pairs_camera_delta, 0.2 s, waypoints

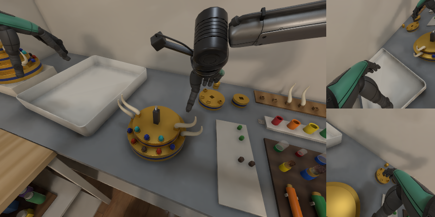R 101 -42 416, -2 70 71, 44 -63 64, 96, tips 15 -24 116, 21 116 118, 4 117 119, -12 117 115, -28 114 95. L -328 -124 369, -1 70 71, -57 58 -58, 96, tips 15 12 123, 21 -106 124, 4 -106 125, -13 -107 122, -28 -104 102. Base. Head -3 31. Camera 405, 1 -70 -72

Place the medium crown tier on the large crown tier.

R: position x=+80 y=-43 z=+85 rotation rx=-0.1 ry=+2.8 rz=+2.9 thumb thumb_x=+0 thumb_y=+1 thumb_z=+1 index index_x=+0 index_y=+1 index_z=+0 middle middle_x=+0 middle_y=+1 middle_z=+0 ring ring_x=+0 ring_y=+0 ring_z=+0 little little_x=+0 little_y=+1 little_z=-1 | L: position x=-1 y=+1 z=+1 rotation rx=-0.2 ry=+0.1 rz=-0.1 | base forward=+0 left=+0 turn_left=+0.0
